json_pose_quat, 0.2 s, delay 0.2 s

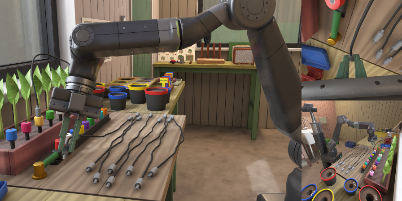R 693 92 72, 19 40 -90, -94 -18 -28, 11. Base. Camera 522 716 314, -2 -98 -22, -100 2 0
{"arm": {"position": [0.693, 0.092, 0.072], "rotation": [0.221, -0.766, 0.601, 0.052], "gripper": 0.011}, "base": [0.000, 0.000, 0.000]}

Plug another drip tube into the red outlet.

{"arm": {"position": [0.690, 0.075, 0.090], "rotation": [0.147, -0.865, 0.472, -0.090], "gripper": 0.000}}
